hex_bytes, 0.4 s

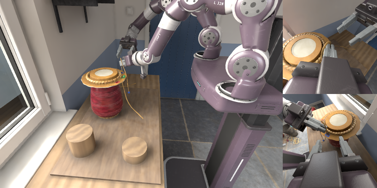R -96 297 890, -24 52 -82, -96 0 28, 60. L -96 310 810, -65 41 64, 74 13 66, 3. Base. Camera 616, 1 53 85, 100 -2 0

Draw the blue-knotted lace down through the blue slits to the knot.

7717F08367968EB86192B80E7EC804800800800FEE800800800
